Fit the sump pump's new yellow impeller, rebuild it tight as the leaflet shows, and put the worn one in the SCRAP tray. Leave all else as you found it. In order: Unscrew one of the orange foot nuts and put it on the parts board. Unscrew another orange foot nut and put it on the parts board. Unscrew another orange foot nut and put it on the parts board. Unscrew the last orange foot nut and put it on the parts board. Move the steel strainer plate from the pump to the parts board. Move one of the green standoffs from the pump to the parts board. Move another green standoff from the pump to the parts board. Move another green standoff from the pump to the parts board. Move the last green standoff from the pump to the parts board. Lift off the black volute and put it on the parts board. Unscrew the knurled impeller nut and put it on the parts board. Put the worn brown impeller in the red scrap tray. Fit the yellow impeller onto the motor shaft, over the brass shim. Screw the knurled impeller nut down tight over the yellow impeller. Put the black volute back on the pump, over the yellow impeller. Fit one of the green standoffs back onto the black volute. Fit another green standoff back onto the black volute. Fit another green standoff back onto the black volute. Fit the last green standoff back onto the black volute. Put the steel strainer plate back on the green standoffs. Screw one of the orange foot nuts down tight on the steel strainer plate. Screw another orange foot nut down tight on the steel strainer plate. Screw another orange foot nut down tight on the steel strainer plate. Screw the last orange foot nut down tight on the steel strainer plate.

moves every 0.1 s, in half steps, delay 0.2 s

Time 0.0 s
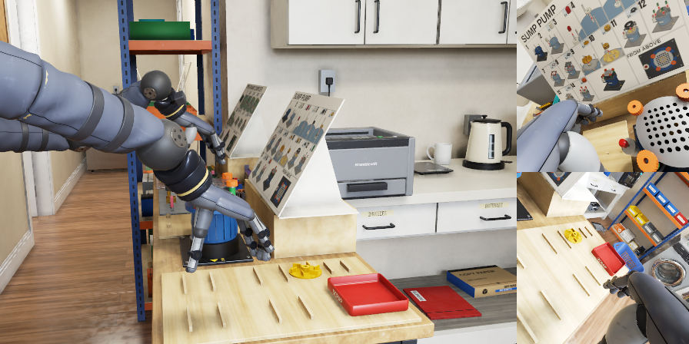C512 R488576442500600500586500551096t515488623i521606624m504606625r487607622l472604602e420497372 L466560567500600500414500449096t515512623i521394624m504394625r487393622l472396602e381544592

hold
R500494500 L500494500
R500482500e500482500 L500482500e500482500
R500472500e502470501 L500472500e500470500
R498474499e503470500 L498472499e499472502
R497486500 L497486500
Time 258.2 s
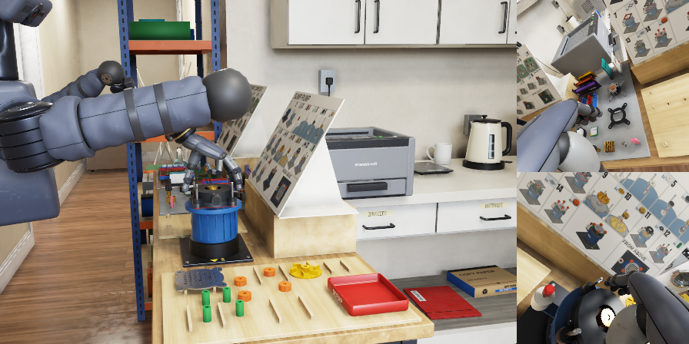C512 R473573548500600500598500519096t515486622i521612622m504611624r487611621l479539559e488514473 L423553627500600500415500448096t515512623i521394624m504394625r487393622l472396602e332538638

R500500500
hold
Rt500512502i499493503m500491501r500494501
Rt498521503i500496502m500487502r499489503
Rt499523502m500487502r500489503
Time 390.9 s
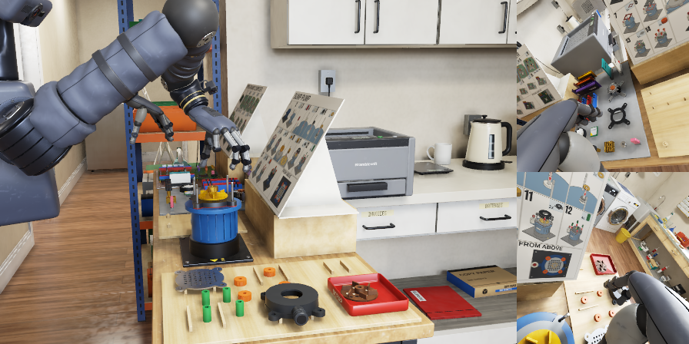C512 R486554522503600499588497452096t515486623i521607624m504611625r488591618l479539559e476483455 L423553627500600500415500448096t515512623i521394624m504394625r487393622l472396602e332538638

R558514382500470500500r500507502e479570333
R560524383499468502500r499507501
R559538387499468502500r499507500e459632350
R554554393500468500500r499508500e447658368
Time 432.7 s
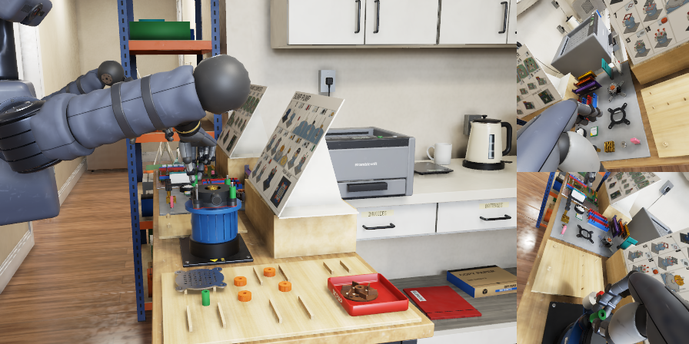C512 R463568553501600501526498597006t514537624i524557625m506558625r489543556l478542551e488509455 L423553627500600500415500448096t515512623i521394624m504394625r487393622l472396602e332538638

hold
hold
Rt501505499i499497499m500498499
R500498500t501500500i500499500m500499500
R500474500t500499500i500502500m500502500e495480496
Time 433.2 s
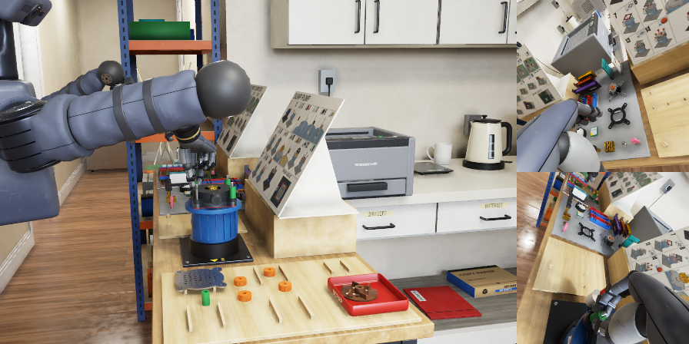C512 R463570553501600502526498596006t514537624i524557625m506558625r489543556l478542551e488510455 L423553627500600500415500448096t515512623i521394624m504394625r487393622l472396602e332538638

R500452500t500498500i500503500m500503500e492468491
R500452500t500497500i500504500m500504500
R501464493t500492500i500508500m500508500r500499502l500499501
R506472471500498500500t500491500i500509500m500508500r501497503l501497503
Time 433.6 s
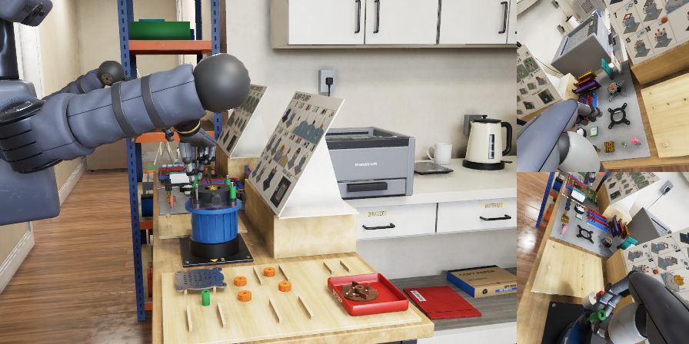C512 R463563553501600502526498596011t514534625i524559625m506561625r489543556l478542551e487506454 L423553627500600500415500448096t515512623i521394624m504394625r487393622l472396602e332538638

R511476441500494500500r500498506l501498505
R518482405500490500500r500499504
R521490376500486500500
R523500365499484502500t501499500r500500502l500500502e448546348
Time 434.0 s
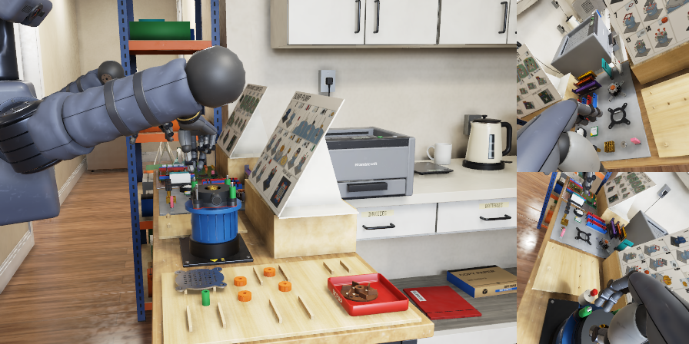C512 R464557544501600502523498597028t514526625i524569626m506569625r490540560l478539555e484507439 L423553627500600500415500448096t515512623i521394624m504394625r487393622l472396602e332538638

R523504365499484502500r500500502e430552354
R523512368497482500500r500500502l501500502
R523522368497482500500r500500502l501500502
R523536370497482500500r500500502
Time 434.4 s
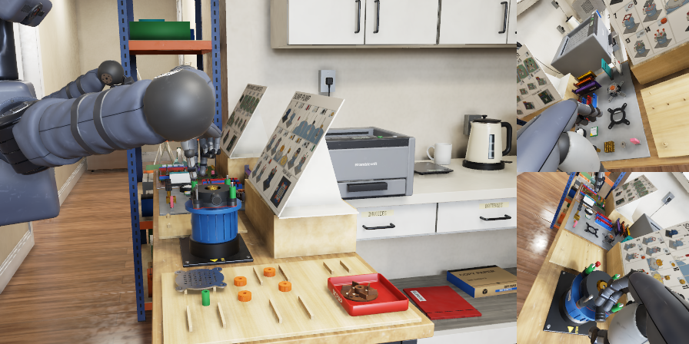C512 R469557515501600502512498599030t515525624i524569626m506569625r490540563l478539557e469519407 L423553627500600500415500448096t515512623i521394624m504394625r487393622l472396602e332538638

R522550375497480500500r500500502l500500501
R522572388496480502500l500500501
R519590403496482502500e418540457
R514608428499484502500
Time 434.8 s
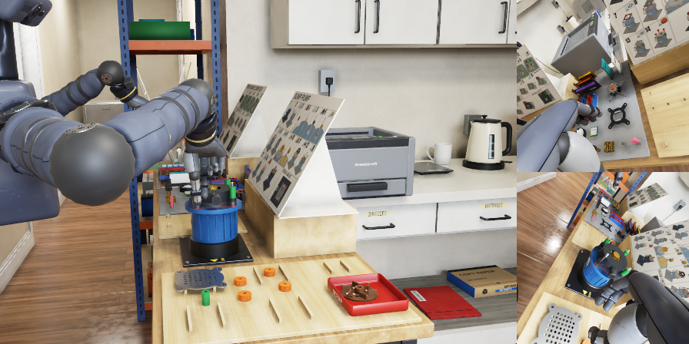C512 R474569484501600501496499600030t515525624i524569626m506569625r490540566l479539559e446532388 L423553627500600500415500448096t515512623i521394624m504394625r487393622l472396602e332538638

R510614451500486500500
R506598471498488499500
R500572487498490499500
R500548497
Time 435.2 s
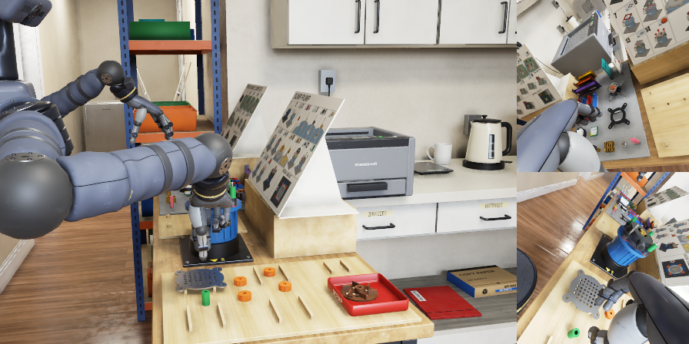C512 R476590472500600501486499599030t515524624i524569626m506569625r490540566l479539560e437535385 L423553627500600500415500448096t515512623i521394624m504394625r487393622l472396602e332538638

R500532500498498499500
R500516500
hold
R500500500
